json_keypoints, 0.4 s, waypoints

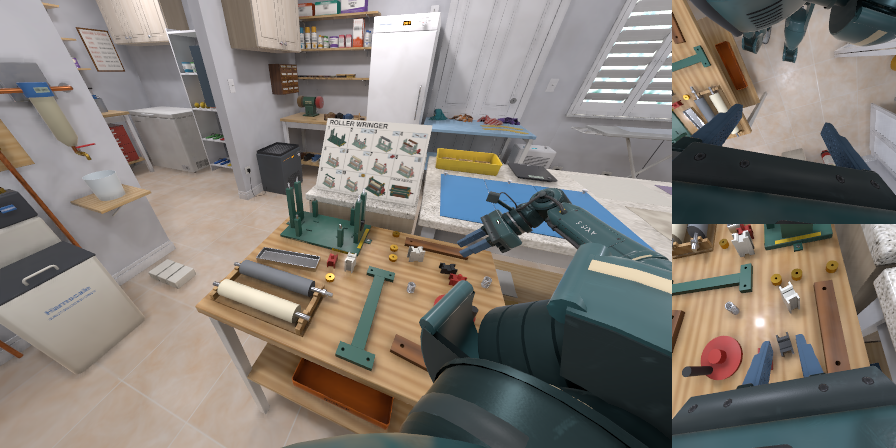R 251 -641 95, 52 38 -76, 59 -80 1, 33. L 260 124 418, 0 0 -100, 0 100 0, 110. Base. Head -39 34. Camera 98 -55 508, 64 -51 -57, -62 -78 0
{"right": {"points": [187.7, -686.2, 186.6, 234.8, -619.1, 95.0, 266.4, -662.1, 95.4]}, "left": {"points": [260.0, 124.2, 538.3, 260.1, 189.1, 418.3, 260.1, 59.1, 418.4]}, "base": [0.0, 0.0, 0.000], "head": [-0.674, 0.601]}

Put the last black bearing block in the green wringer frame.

{"right": {"points": [178.8, -701.2, 170.5, 218.7, -630.4, 78.3, 254.4, -670.0, 78.8]}, "left": {"points": [260.3, 124.3, 538.4, 260.3, 189.2, 418.4, 260.3, 59.2, 418.5]}, "base": [-0.1, 0.0, 0.000]}
